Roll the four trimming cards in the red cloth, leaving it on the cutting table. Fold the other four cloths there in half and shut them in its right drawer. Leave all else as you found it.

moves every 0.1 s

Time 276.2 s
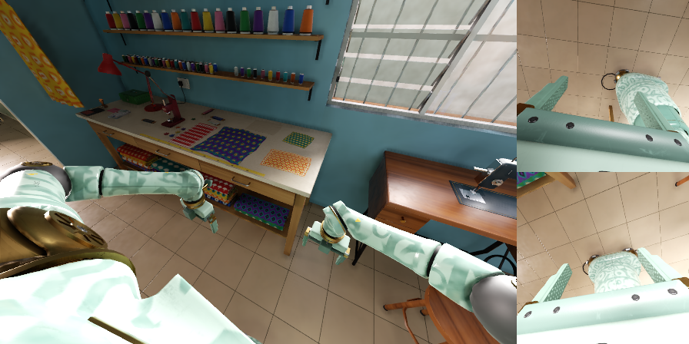C541 R551660314500600500585500447110e581573257 L442650337499600500585500447110e387563305 E533541

hold
E510498
E535492
E568484
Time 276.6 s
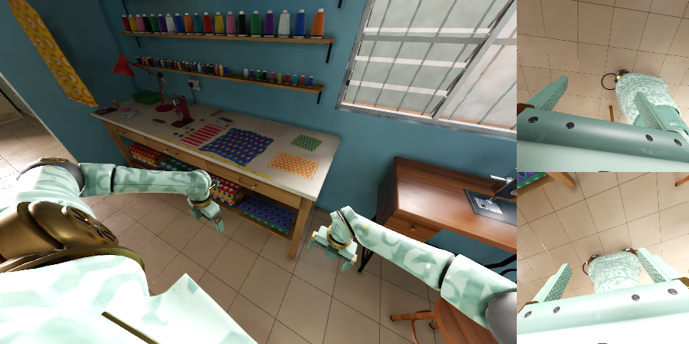C540 R558660309500600500580500441110e584573250 L452650341499600500580500440110e393564313 E537540

E598477
E614473
E612473
E591478
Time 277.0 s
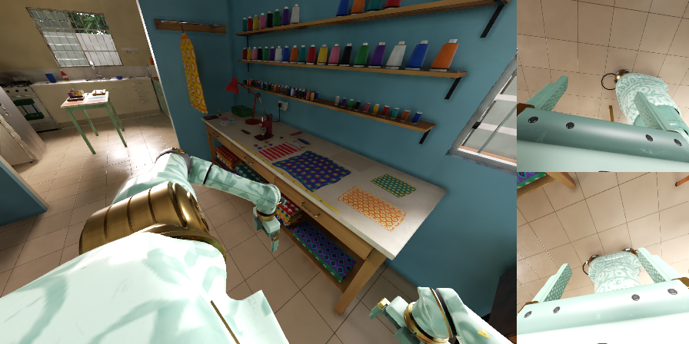C534 R589663272499600500545500411110e586576207 L509653348499600500545500410110e444566349 E564534

E557486
hold
hold
hold
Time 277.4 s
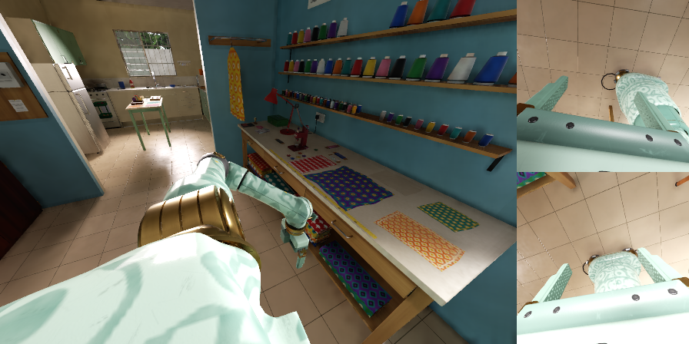C532 R595664258499600500532500405110e582577194 L526654345499600500531500405110e462567355 E572532

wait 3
R500499500 L500499500
R500496500e500494501 L500496500e500497500
R500490500e499486502 L500490500e499491499
R500483500e497478503 L500484500e498486499
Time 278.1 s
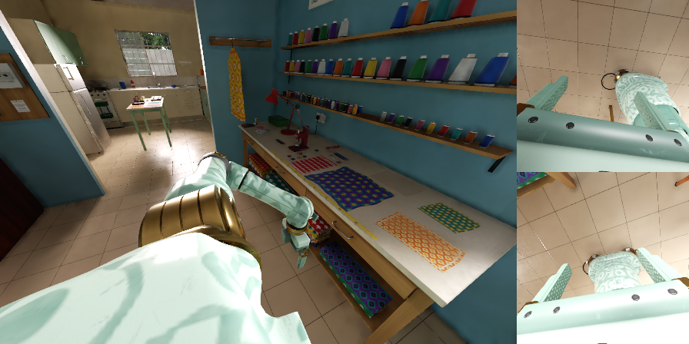C532 R596664258499600500532500405110e582575195 L527654345499600500531500405110e463567355 E572532

R499478499e497474503 L499478499e498482499
R499474499e498472501 L499474499e497479499
R500476500e497475502 L499477500e498480499
R500479500e496477502 L500480500e498482499
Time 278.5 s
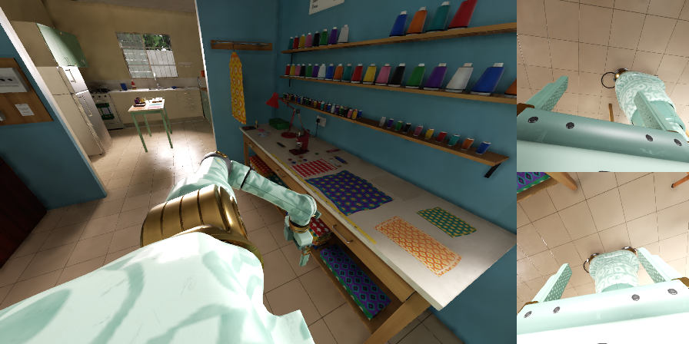C532 R598662259499600500532500405110e584572196 L529652346499600500531500405110e464567356 E572532

R499482500e495480502 L500482499e499484498
R500481500e495479502 L500481500e498483498
R500480499e496479502 L500480500e498482498
R500479500e496478501 L500479500e498481499
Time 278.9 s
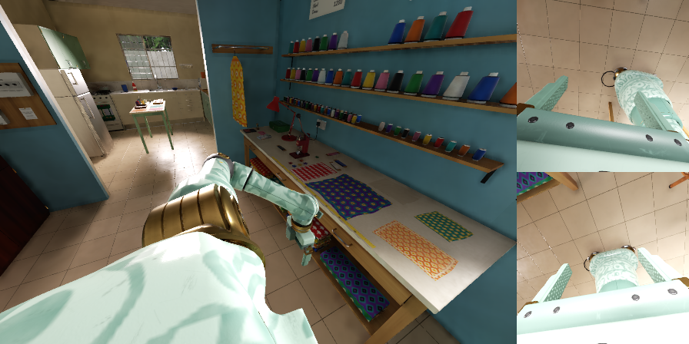C532 R600662259499600500532500405110e584572198 L531652347499600500531500405110e466568356 E572532

R500481500e496480502 L499480500e499482499
R500481500e496480502 L499481499e499482499
R499481500e496480501 L500481499e499483499
R499482499e496480502 L500481500e499483499
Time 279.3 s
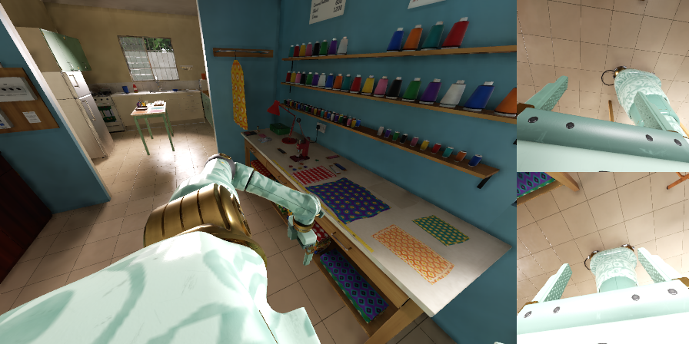C532 R601662260499600500532500405110e584571199 L533652347499600500531500405110e467569356 E572532

R500481499e497479502 L500481500e499482499
R500481500e497480502 L500482500e499482499
R499481500e497480501 L500481500e499482499
R499484500e496482502 L500483499e500483499
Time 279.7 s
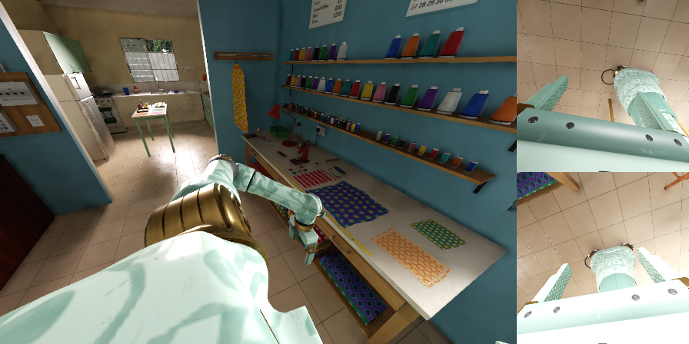C532 R602662260499600500532500405110e583570200 L534653347499600500531500405110e468569356 E572532

R500490500e495487504 L499489499e501487498
R500496499e496494503
hold
R500499500
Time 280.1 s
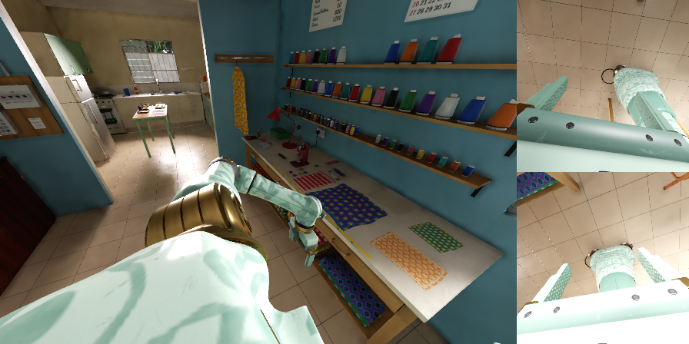C532 R603665260499600500532500405110e582573202 L535655348499600500531500405110e469571355 E572532

hold
L500498500
hold
B500502500
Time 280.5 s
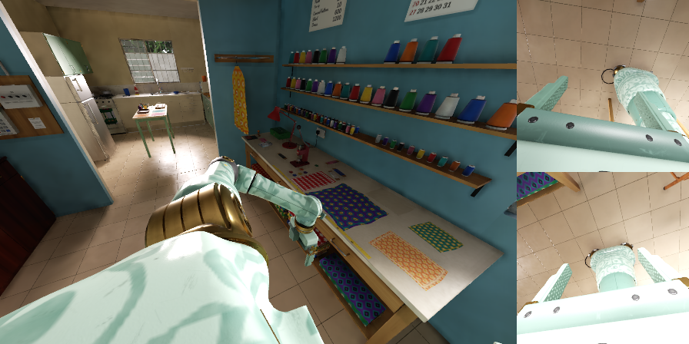C532 R603665260499600500532500405110e583572202 L535655348499600500531500405110e469571356 E572532

B501505500
B502509501
B503513501
B504517501
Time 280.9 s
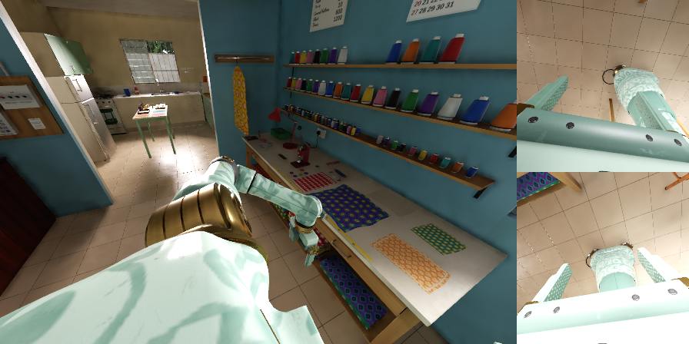C532 R603665261499600500532500405110e583572202 L535655348499600500531500405110e469571356 E572532

B505521501
B506524502
B507528502
B507531502
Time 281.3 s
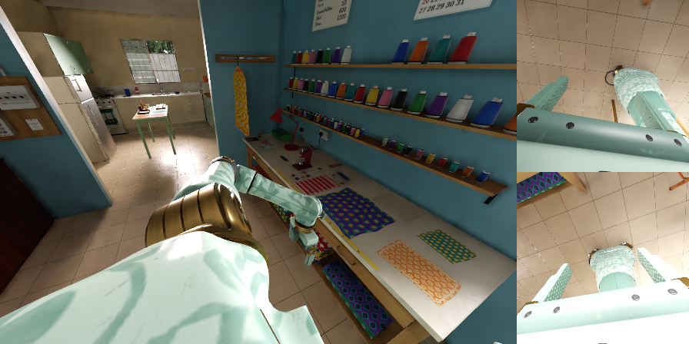C532 R603664261499600500532500405110e583572202 L535655348499600500531500405110e469571356 E572532

B508534502
B509537502
B509540502
B509543503
